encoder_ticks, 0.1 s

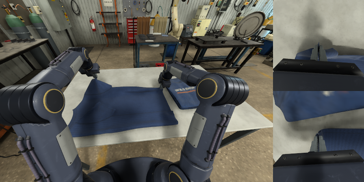R joints -10 30 -15 75 -13 60 89, 589 -265 859, 26 1 -96, -96 -3 -26, 4. L joints -29 32 -36 63 -2 61 0, 637 231 969, 48 2 -88, 3 -100 0, 4. Torso joints 319. Base. Camera 56 -9 1338, 73 -8 -68, -10 -99 0
1929,2390,1882,2903,1898,2728,3065,4,1715,2411,1644,2766,2024,2738,2046,4,319,0,0,2048

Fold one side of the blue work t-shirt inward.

1920,2353,1879,2960,1889,2676,3073,0,1658,2341,1624,2858,1982,2709,2072,5,319,0,0,2048
